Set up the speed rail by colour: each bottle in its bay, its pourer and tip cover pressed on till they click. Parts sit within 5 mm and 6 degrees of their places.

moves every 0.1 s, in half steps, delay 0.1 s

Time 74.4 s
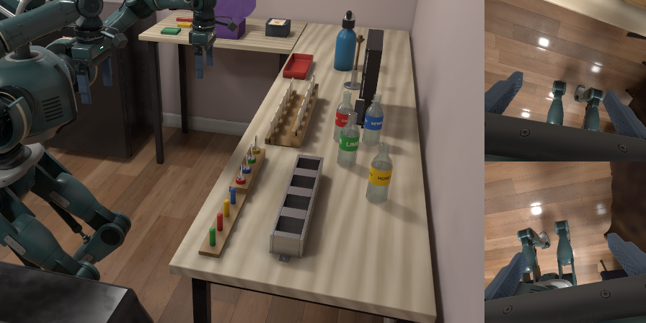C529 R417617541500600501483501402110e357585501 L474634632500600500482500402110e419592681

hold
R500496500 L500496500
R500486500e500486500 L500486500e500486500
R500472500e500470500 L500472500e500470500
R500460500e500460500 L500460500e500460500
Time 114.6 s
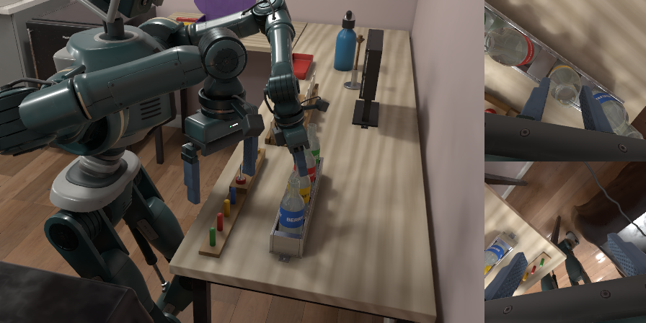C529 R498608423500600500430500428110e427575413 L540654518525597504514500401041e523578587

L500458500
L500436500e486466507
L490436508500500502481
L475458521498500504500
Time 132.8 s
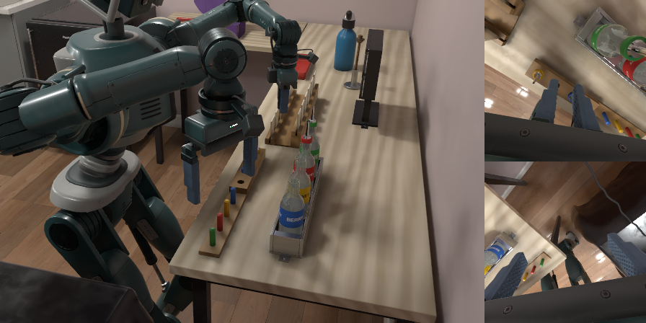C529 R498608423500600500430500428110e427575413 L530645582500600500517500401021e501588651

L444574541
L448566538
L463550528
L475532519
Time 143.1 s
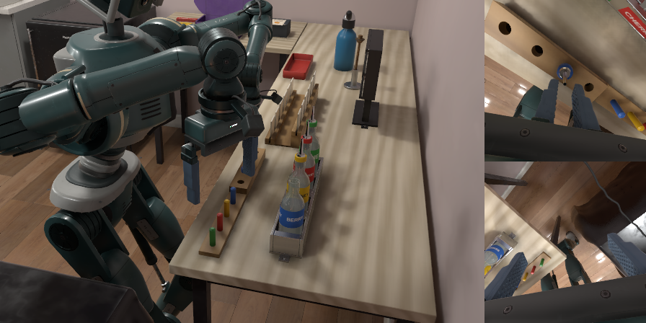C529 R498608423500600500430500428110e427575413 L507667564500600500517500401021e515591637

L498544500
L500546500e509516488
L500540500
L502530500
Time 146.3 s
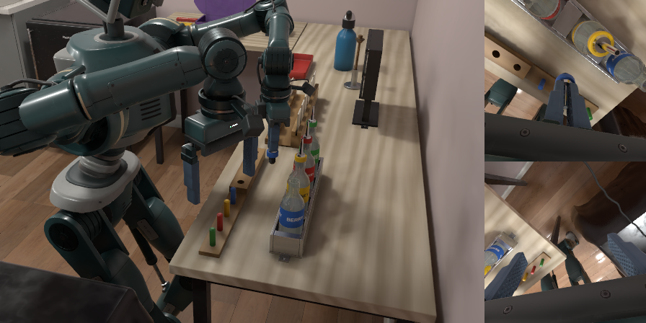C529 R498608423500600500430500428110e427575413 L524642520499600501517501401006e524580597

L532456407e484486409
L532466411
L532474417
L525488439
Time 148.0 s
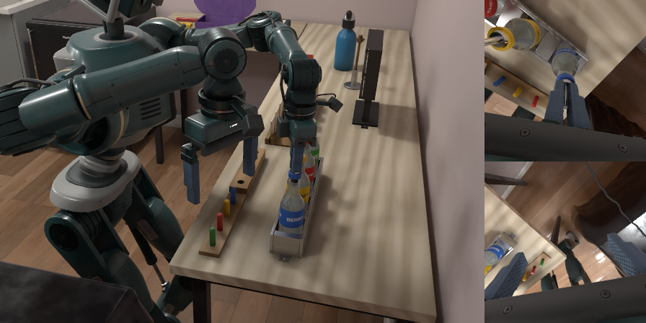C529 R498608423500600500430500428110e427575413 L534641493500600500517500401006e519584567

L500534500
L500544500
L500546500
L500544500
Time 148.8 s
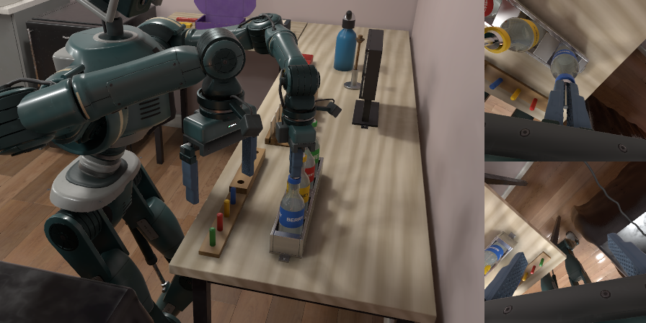C529 R497609424500600500430500428110e427575413 L534643493500600499517499401007e520585567

L500486500
hold
hold
hold
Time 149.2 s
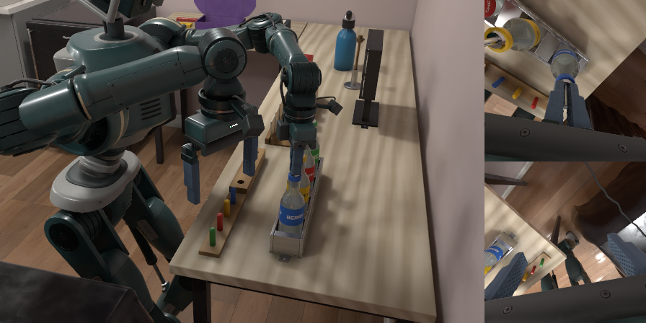C529 R498608423500600500430500428110e427575413 L534641493500600500517500401007e520584567

L500504500
L498510500500500500514
L498508500
hold
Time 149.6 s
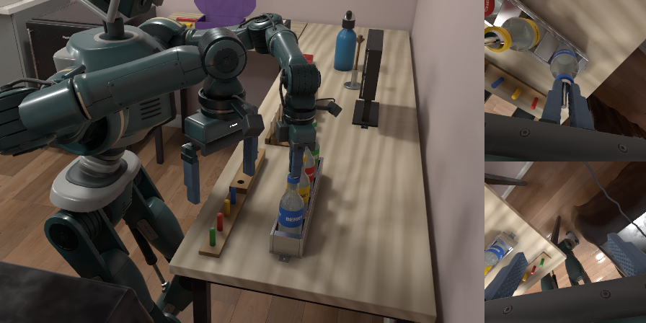C529 R498608423500600500430500428110e427575413 L533643493500600500517500401015e520585567

hold
hold
L500490500
L500474500
L500450500
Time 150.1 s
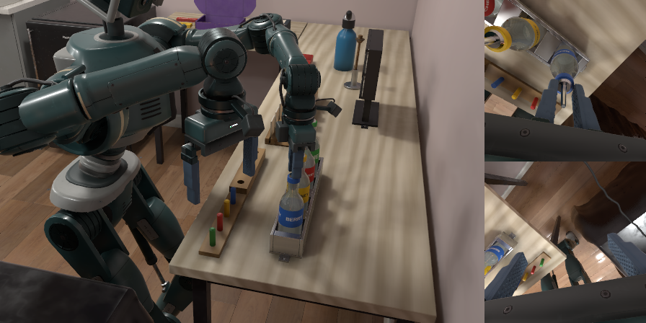C529 R498608423500600500430500428110e427575413 L534642493500600500517500401021e520584567

L498432500500500500508
L494432500
L488448503
L470482507e495478512
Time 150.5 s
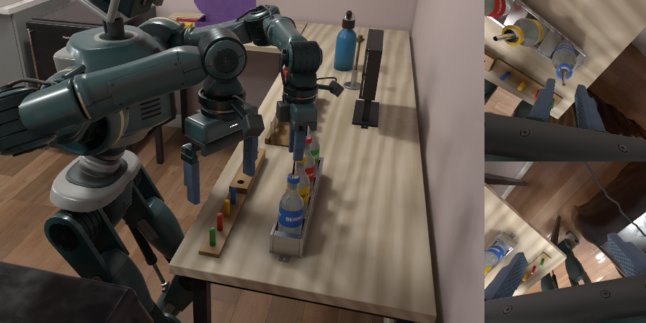C529 R498608423500600500430500428110e427575413 L533629493500600500517500401029e518579567

L451516510
L439546511
L435566511
L437578513
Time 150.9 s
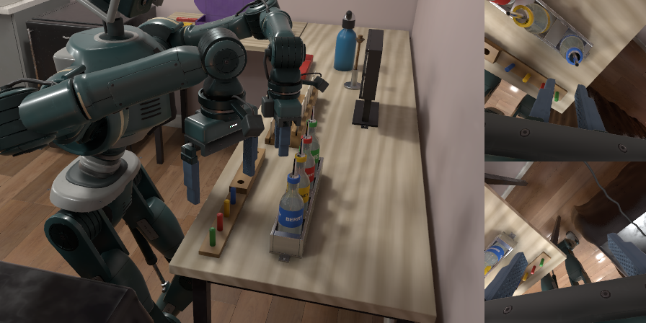C529 R498608423500600500430500428110e427575413 L524631495500600500517500401029e518576570

L439580511
L439580511
L439580511
L439580511e503520488
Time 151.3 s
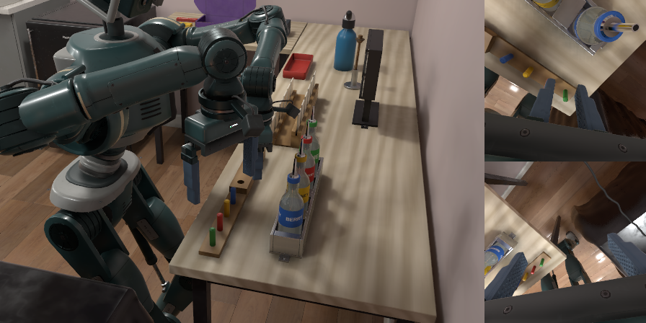C529 R498608423500600500430500428110e427575413 L510648497500600500517500401029e520581571

L441578511
L443574511
L450566510
L464546506
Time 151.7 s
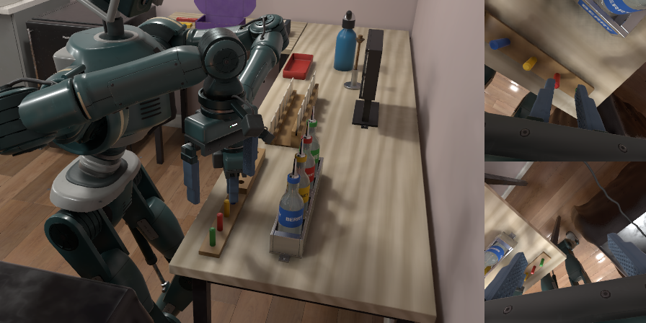C529 R498608423500600500430500428110e427575413 L497665500500600500517500401029e521586568

L478528505
L490514502
hold
L500500500
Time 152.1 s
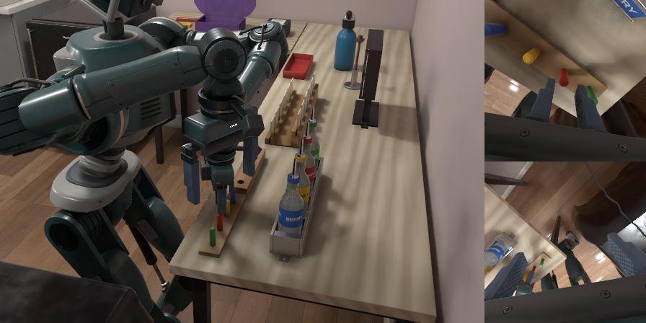C529 R498608423500600500430500428110e427575413 L492672501500600500517500401029e520590565

hold
L500500500
L498510500
L496522502
L498538502
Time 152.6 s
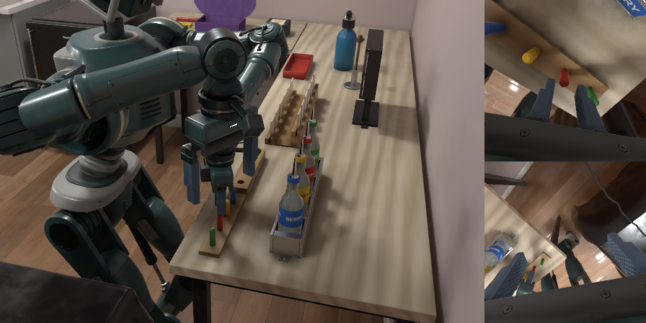C529 R498608423500600500430500428110e427575413 L491674501500600500517500401029e520590565

L500546500
L500540500
L500526500
L500512500
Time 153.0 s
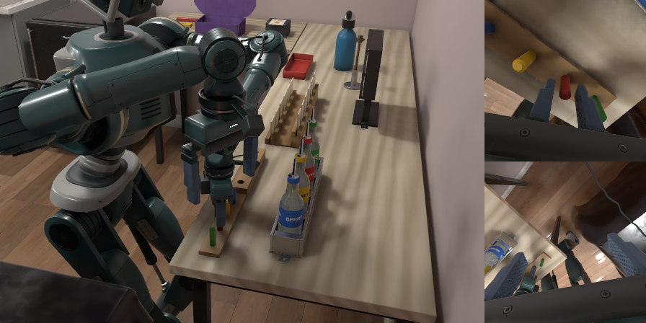C529 R498608423500600500430500428110e427575413 L491682501499600500517500401029e521595563

hold
hold
L500500500500500500472
hold
hold
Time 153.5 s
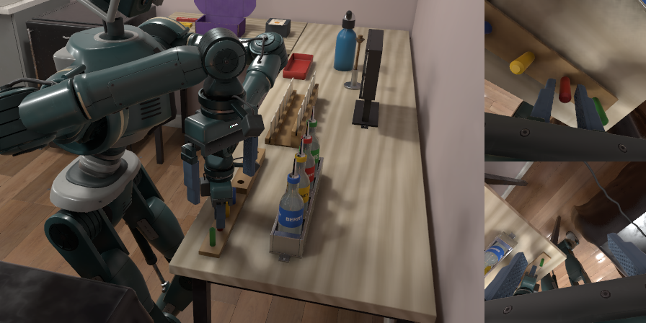C529 R498608423500600500430500428110e427575413 L491683501500600500517500401023e521596563

hold
hold
hold
L500492500
L500480500
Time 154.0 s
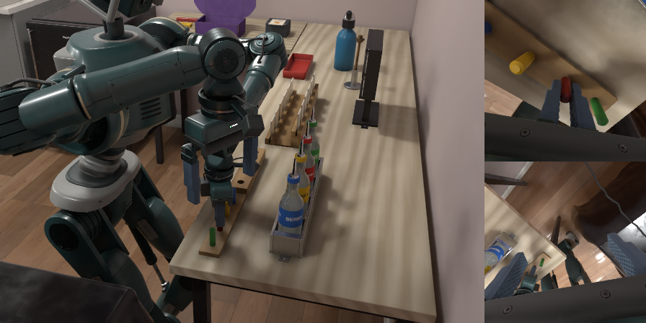C529 R498608423500600500430500428110e427575413 L491683501500600500517500401014e521596563

L504460502
L510436508
L523422519
L543420532
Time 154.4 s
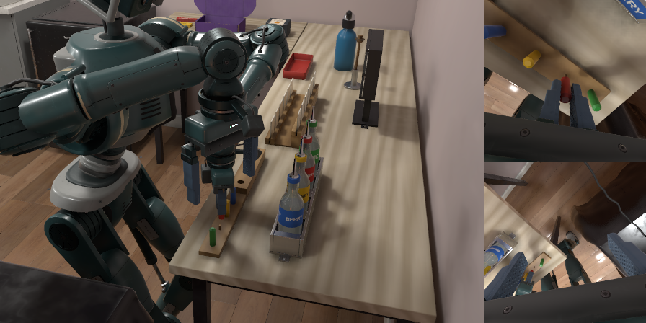C529 R498608423500600500430500428110e427575413 L493672502500600500517500401014e521591566

L556426543
L564430549e507460574
L566434551
L568434551
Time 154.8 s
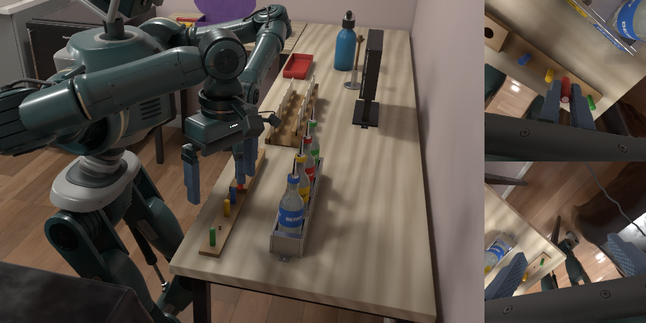C529 R498609423500600500430500428110e427575413 L505656512500600500517500401014e523582580

L568434551
L566436551
L566436551
L568436551
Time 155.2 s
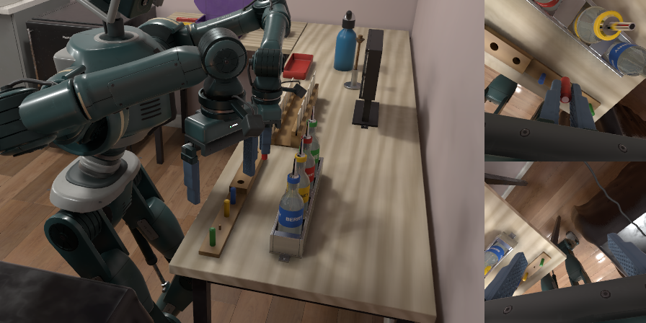C529 R498608423500600500430500428110e427575413 L520642523500600500517500401014e523577596

L568436551
L568436551
L566442549e488484536
L566452549e489486530
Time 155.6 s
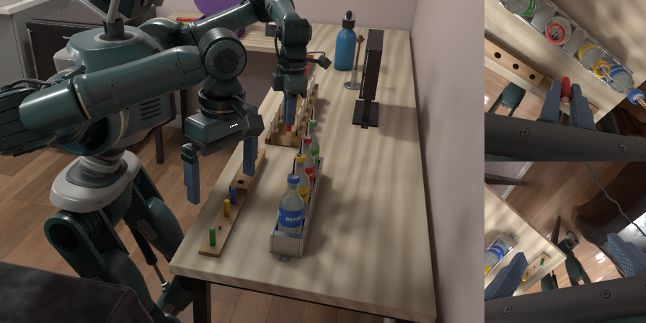C529 R498608423500600500430500428110e427575413 L534628534500600500517500401014e521575607

L556468543
L541482530
L523492517
hold
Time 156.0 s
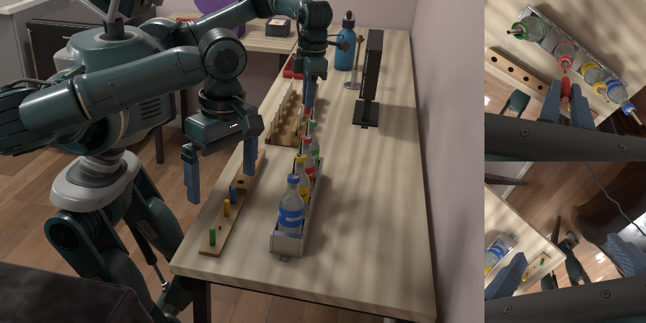C529 R498608423500600500430500428110e427575413 L545622542500600500517500401014e519573612

hold
hold
hold
L500512498
L502522498
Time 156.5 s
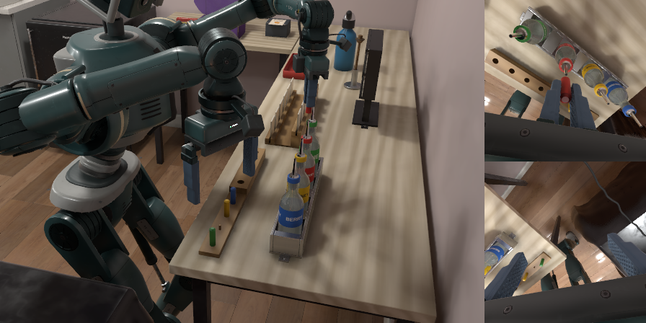C529 R498608423500600500430500428110e427575413 L545622542500600500517500401014e519574613

L502528498
L502526500
L500528500
L500532500
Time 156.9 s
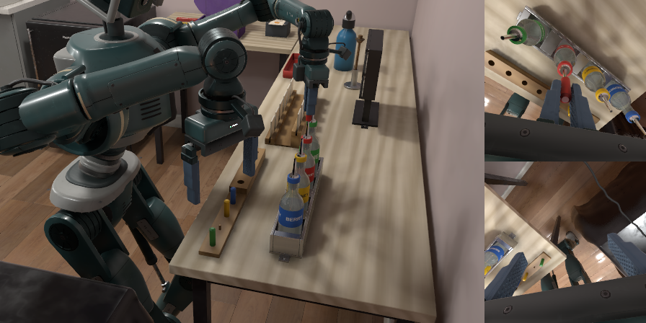C529 R498608423500600500430500428110e427575413 L546628542500600500517500401014e520576613

L500540500
L500546500
L500546500
L502540500
